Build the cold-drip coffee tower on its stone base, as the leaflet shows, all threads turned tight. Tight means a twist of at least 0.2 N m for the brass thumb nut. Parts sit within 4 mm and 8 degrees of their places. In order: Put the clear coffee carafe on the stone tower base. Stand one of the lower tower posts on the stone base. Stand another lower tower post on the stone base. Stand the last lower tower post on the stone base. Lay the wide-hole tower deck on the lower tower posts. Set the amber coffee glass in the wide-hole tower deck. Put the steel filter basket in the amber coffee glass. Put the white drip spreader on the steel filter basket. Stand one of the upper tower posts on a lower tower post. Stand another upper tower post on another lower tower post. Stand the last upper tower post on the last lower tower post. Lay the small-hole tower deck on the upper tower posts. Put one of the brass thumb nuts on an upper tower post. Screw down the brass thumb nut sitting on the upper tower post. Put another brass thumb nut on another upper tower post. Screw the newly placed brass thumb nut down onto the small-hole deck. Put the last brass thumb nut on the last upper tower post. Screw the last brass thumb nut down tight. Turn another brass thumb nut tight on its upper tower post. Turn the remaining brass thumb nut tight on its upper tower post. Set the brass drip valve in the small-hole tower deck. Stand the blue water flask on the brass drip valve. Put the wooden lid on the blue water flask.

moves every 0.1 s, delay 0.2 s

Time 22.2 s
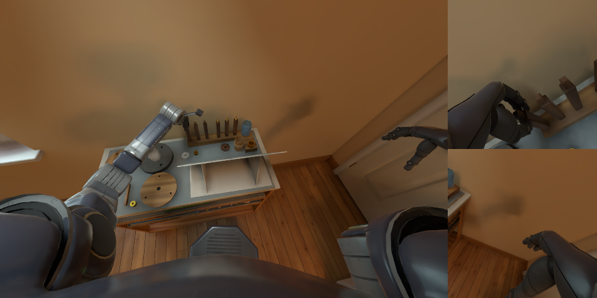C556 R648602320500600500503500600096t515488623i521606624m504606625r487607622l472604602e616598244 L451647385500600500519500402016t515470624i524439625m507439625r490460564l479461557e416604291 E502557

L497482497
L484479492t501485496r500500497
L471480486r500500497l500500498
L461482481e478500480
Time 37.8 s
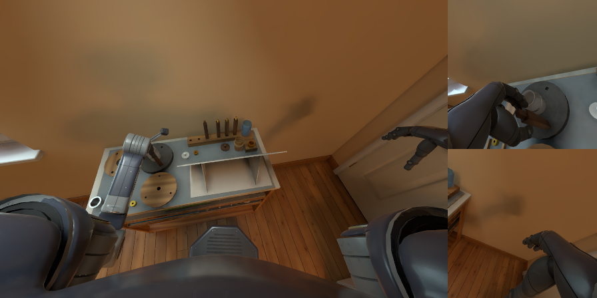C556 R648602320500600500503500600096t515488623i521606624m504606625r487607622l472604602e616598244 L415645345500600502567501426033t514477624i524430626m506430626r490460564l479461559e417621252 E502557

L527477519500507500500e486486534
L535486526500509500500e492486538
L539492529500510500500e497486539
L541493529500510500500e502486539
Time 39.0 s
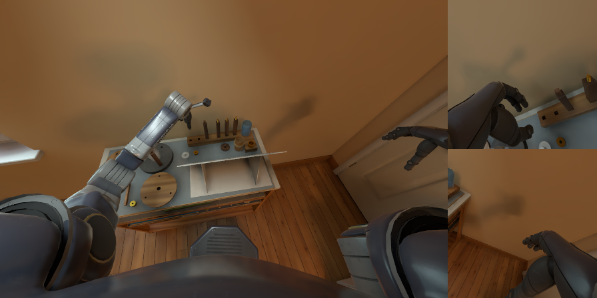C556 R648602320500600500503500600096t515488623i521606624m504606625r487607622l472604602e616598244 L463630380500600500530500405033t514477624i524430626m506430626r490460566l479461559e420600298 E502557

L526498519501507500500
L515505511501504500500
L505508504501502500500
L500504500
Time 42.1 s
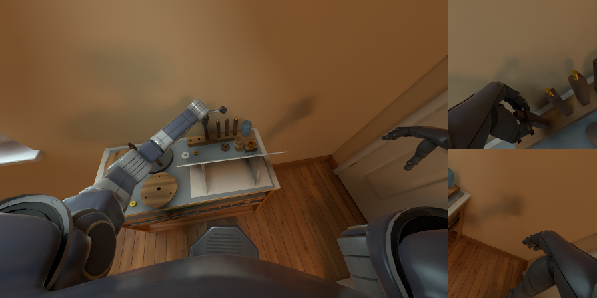C556 R648602320500600500503500600096t515488623i521606624m504606625r487607622l472604602e616598244 L476647390500600500519500402016t515470624i524440626m506439625r490460565l479461558e430601302 E502557

L499485499r500500497l501499497e497493505
L491479497500501500500
L479478494500504500500r500500497l500500498
L466484491500507499500r500499497l500500498
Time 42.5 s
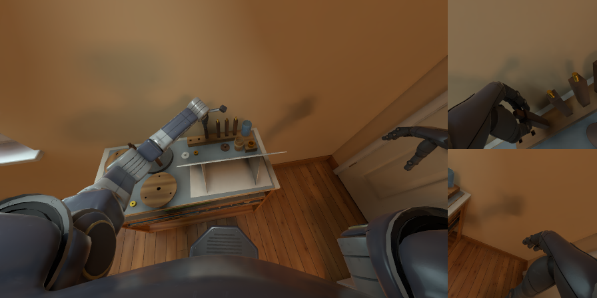C556 R648602320500600500503500600096t515488623i521606624m504606625r487607622l472604602e616598244 L475643390500600501518501402015t515470624i524440626m506439625r490460561l479460555e428599302 E502557

L453494488500510499500
L447501487500512500500e467507472
L446504487500512500500r499499498l500499499e469504472
L447503487500512500500e473503472
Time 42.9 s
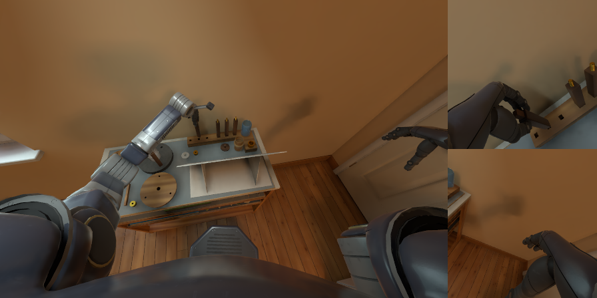C556 R648602320500600500503500600096t515488623i521606624m504606625r487607622l472604602e616598244 L459638385500600501506501400015t515470624i524440626m507439626r490459558l479460553e415602292 E502557

L448503487500512500500e477502473
L447503487500512500500e479499476
L446503486500512500500r500499499l500499499e481497478
L448503487500511500500e484496482
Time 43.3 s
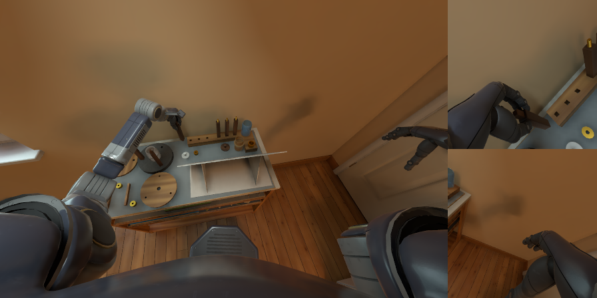C556 R648602320500600500503500600096t515488623i521606624m504606625r487607622l472604602e616598244 L436640380501600501488501401015t515470624i524440626m507439626r490458557l479459552e404603280 E502557

L452503488500511501500
L462505491500509501500
L477510494500505500500
L490510496500502500500
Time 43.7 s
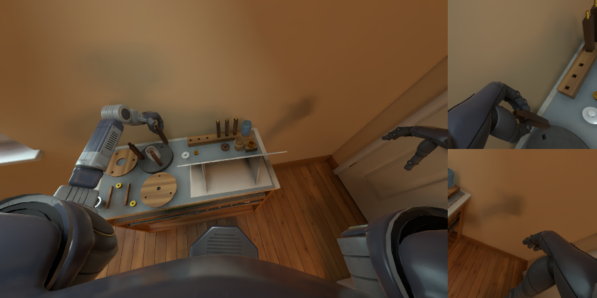C556 R648602320500600500503500600096t515488623i521606624m504606625r487607622l472604602e616598244 L414641375500600501471501404015t515470624i524440626m507439625r490458556l478458551e399601273 E502557

hold
hold
hold
hold
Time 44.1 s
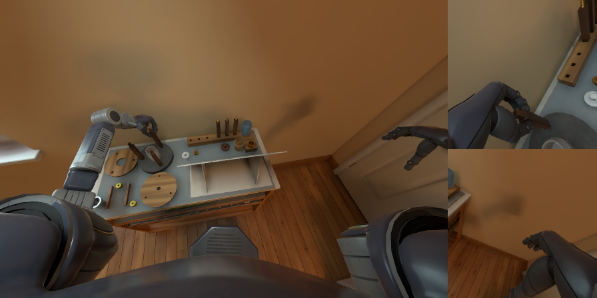C556 R648602320500600500503500600096t515488623i521606624m504606625r487607622l472604602e616598244 L410644374500600501468501405015t515470624i524440626m507439626r490458556l478458551e399602272 E502557

hold
L500499500
hold
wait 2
L499499499500499500500
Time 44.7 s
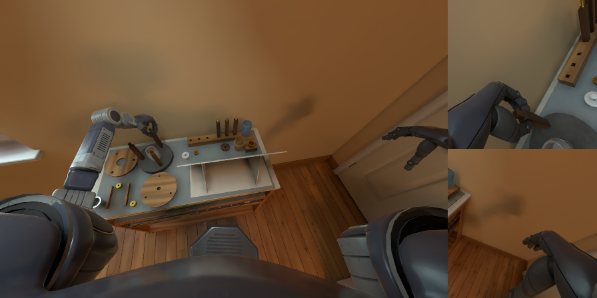C556 R648602320500600500503500600096t515488623i521606624m504606625r487607622l472604602e616598244 L410644374500600501468501405015t515470624i524440626m507439626r490458556l478458551e399602273 E502557

L499500499500496500500
L500502499500495500500
L500504499
L500504499
L500504499t503483495i498509497r500499500
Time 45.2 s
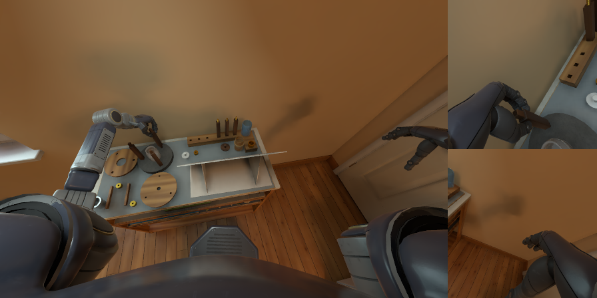C556 R648602320500600500503500600096t515488623i521606624m504606625r487607622l472604602e616598244 L410645374500600501473501404015t515470624i524440626m507439626r490458556l478458551e399603272 E502557

L500504499
L500504499
L500504500500500501500
L500504500
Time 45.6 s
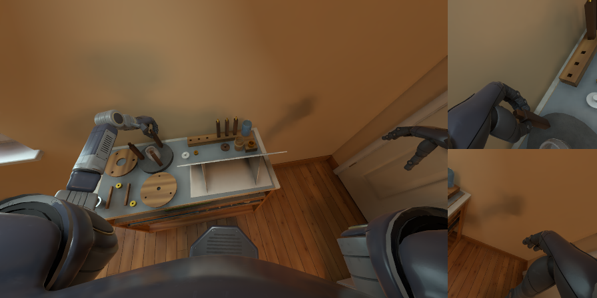C556 R648602320500600500503500600096t515488623i521606624m504606625r487607622l472604602e616598244 L410647374500600501473501404015t515470624i524440626m507439625r490457556l478458551e400603272 E502557

L500503499
hold
hold
hold
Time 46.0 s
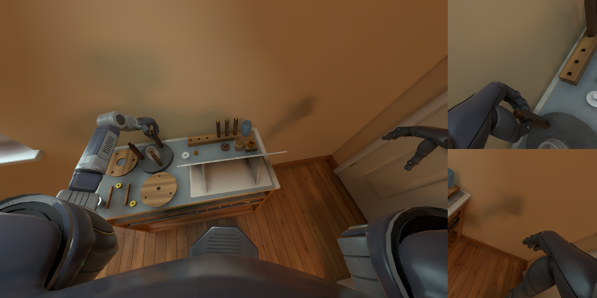C556 R648602320500600500503500600096t515488623i521606624m504606625r487607622l472604602e616598244 L410649374499600500473500404015t515470624i524440626m506439625r490457556l478458551e400604272 E502557

Lt501491498i499505499m500504499
Lt501500500i500501500m500501500
Lt500502500i500499500m500499500
Lt500503500i500497500m500497500
Lt500503500i500496500m500496500
Lt500506500i500490500m500491500r500501502l500501501
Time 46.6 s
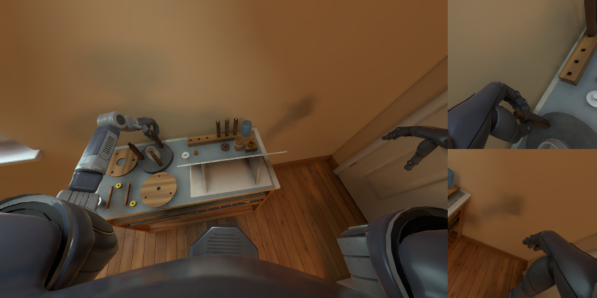C556 R648602320500600500503500600096t515488623i521606624m504606625r487607622l472604602e616598244 L410649374499600501473500404020t515473625i524439626m507438626r490457556l478458551e400604272 E502557

Lt500504500r500500504l501503503
Li499495499m500495499r500501504l501502505
Lr500503504
Lr500503504l500500502
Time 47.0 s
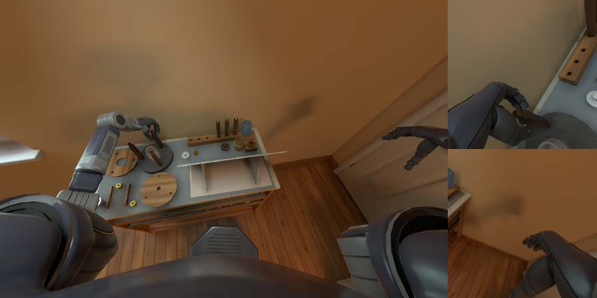C556 R648602320500600500503500600096t515488623i521606624m504606625r487607622l472604602e616598244 L410649374499600501473500404033t515477625i524430626m507429626r490457559l479461554e400604272 E502557

Lr500501504l500499503
L500499499r500499503
L500493499r500500502l500500503
L500482499r500500502
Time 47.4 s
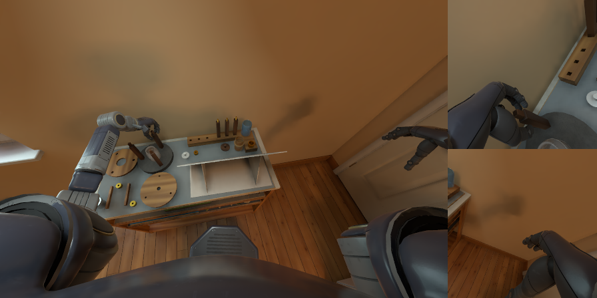C556 R648602320500600500503500600096t515488623i521606624m504606625r487607622l472604602e616598244 L410649374499600501473500404033t515477625i523430625m507429625r490460564l478460557e400604272 E502557

L499471499e490487504
L499461499
L499457499
L500460499
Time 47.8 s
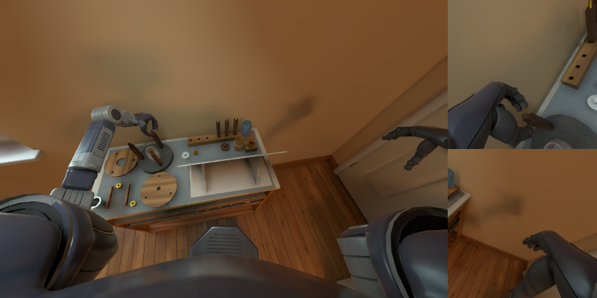C556 R648602320500600500503500600096t515488623i521606624m504606625r487607622l472604602e616598244 L410637374499600501473500404033t515477625i523430625m507429625r490460566l478461559e397599273 E502557

L500469499
L500478499
L500487499
hold
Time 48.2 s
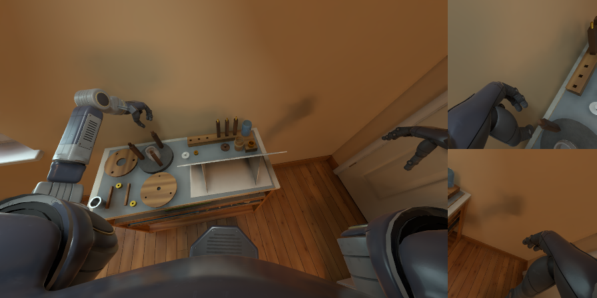C556 R648602320500600500503500600096t515488623i521606624m504606625r487607622l472604602e616598244 L410623374499600501473500404033t515477625i523430625m507429625r490460566l478461559e394594276 E502557

hold
hold
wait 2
R499505499e500505501 L500505498e498502501
R499513499e500513501 L500513498e498510501
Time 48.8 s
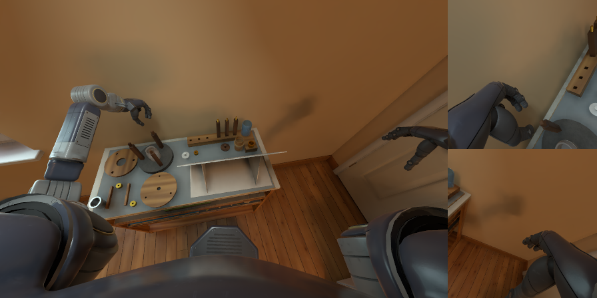C556 R648602320500600500503500600096t515488623i521606624m504606625r487607622l472604602e616598244 L410622374499600501473500404033t515477625i523430625m507429625r490460566l478461559e394594276 E502557

R500518499e500519501 L499518499e500518501
R500519499e501520501 L499520499e501520502
R500516499e501517501 L500516499e500517502
R500508499e501509501 L500508499e500509502
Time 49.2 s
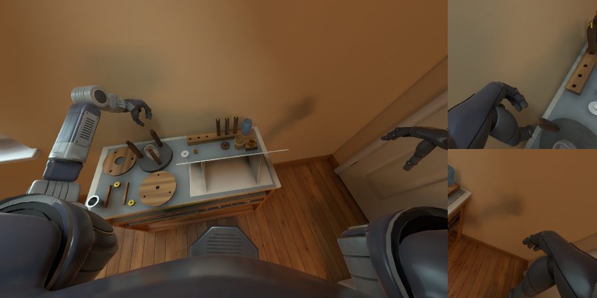C556 R648603320500600500503500600096t515488623i521606624m504606625r487607622l472604602e616598244 L410622374499600500473500404033t515477625i523430625m507429625r490460566l478461559e393593276 E502557

L499501499500500500500
R499499498
hold
hold
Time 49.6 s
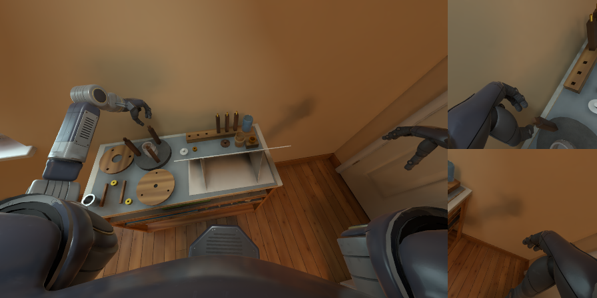C556 R648602320500600500503500600096t515488623i521606624m504606625r487607622l472604602e616598244 L410622374499600500473500404033t515477625i523430625m507429625r490460566l478461559e393593276 E502557

L494502493500496500500t500501499i500498500m500498500
L486505486500491500500t500510499i500489500m500490500
L479510479500487499500t500518500i500481500m500482500
L474514474500484499500t500520500i500480500m500480500
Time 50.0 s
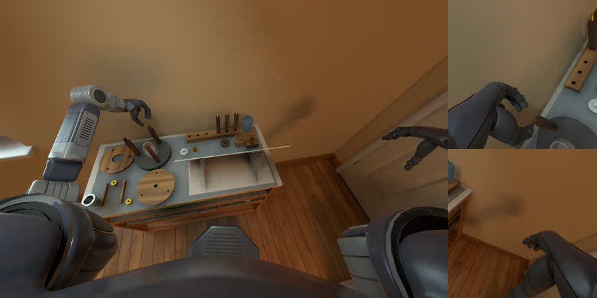C556 R648602320500600500503500600096t515488623i521606624m504606625r487607622l472604602e616598244 L408622372499600500478500403034t515478624i523429625m507428625r490460566l478461559e393595272 E502557

L472515472500483500500t500514500
L472515473500482500500t500507500
L472516476499482500500e505512476
L471516478499483500500
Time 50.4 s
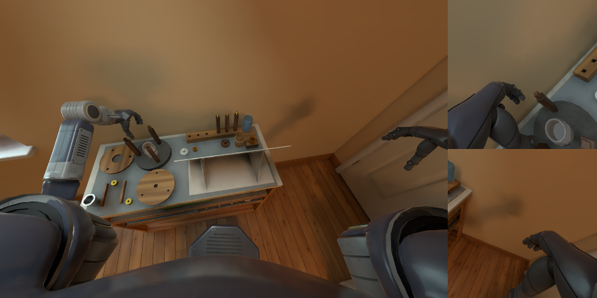C556 R648602320500600500503500600096t515488623i521606624m504606625r487607622l472604602e616598244 L396629360500600501506501400077t515499624i523407625m507407625r490460566l478461559e395603260 E502557

L469515482500483500500
L469516487500482500500
L468516491500482500500
L467516495500483501500
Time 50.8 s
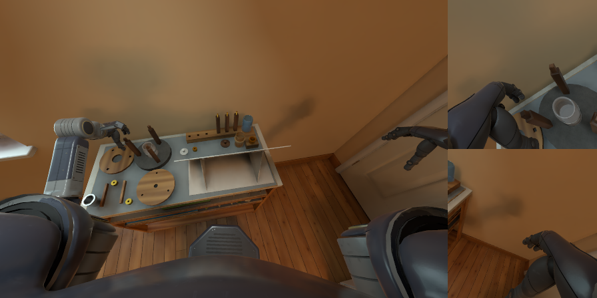C556 R648602320500600500503500600096t515488623i521606624m504606625r487607622l472604602e616598245 L384636353500600500529500404078t515500624i523407625m507407625r490460566l478461559e398607253 E502557

L466516500500483501500e498498506
L465515505500482500500
L464515508500482500500
L464515510500483500500
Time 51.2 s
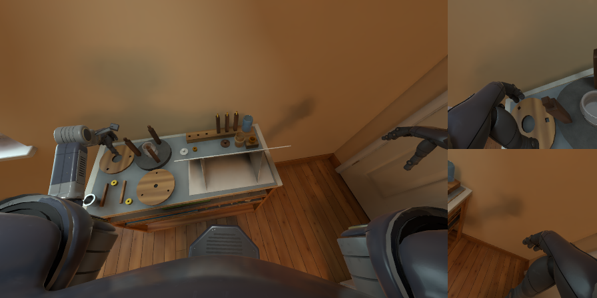C556 R648602320500600500503500600096t515488623i521606624m504606625r487607622l472604602e616598245 L369643352500600500554500416078t515500624i523407625m507407625r490460566l478461559e398607255 E502557

L464515511500483500500
L465517511500483501500
L471524509500486501500
L479530507501489501500
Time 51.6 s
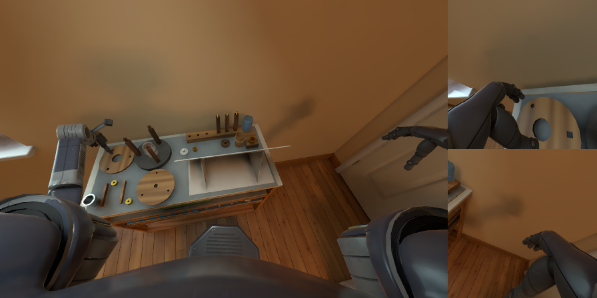C556 R648602320500600500503500600096t515488623i521606624m504606625r487607622l472604602e616598244 L353650356501600499574499433078t515500624i523407625m507407625r490460566l478461559e397603266 E502557

L489528504501494501500e502496514
L497521500
L500510499
hold
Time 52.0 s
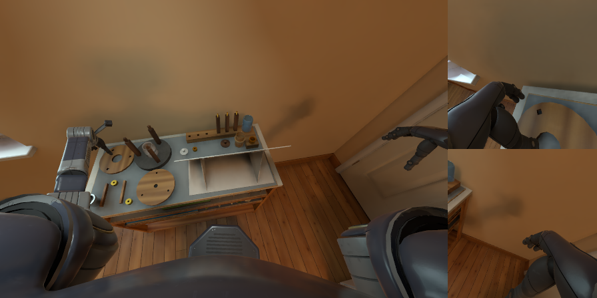C556 R648602320500600500503500600096t515488623i521606624m504606625r487607622l472604602e616598244 L345662359500600500583499444078t515500624i523407625m507407625r490460566l478461559e398601272 E502557

hold
hold
L500508499
L500516499
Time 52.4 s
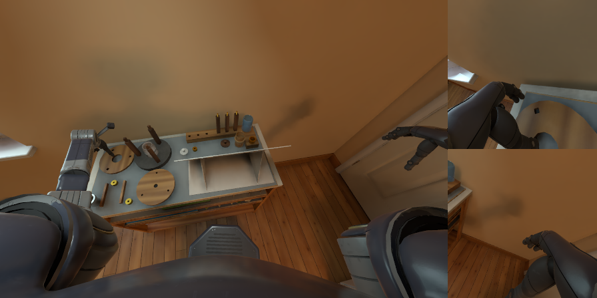C556 R648602320500600500503500600096t515488623i521606624m504606625r487607622l472604602e616598244 L345664359500600500583500444078t515500624i523407625m507407625r490460566l478461559e398601272 E502557

L500517500
L500513500
L500507499
hold
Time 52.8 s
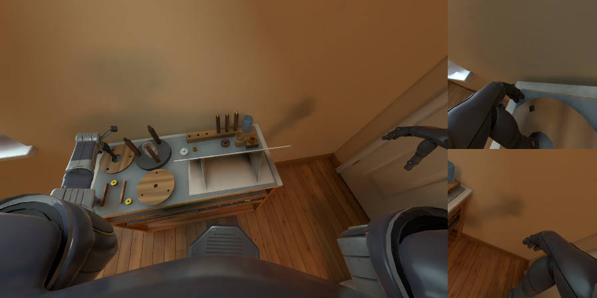C556 R648602320500600500503500600096t515488623i521606624m504606625r487607622l472604602e616598244 L345671359500600500582500443078t515500624i523407625m507407625r490460566l478461559e400602274 E502557

hold
Lt500495500i500506500m500505500
hold
Lt500495500i500506500
Lt500495500i500505500m500505500
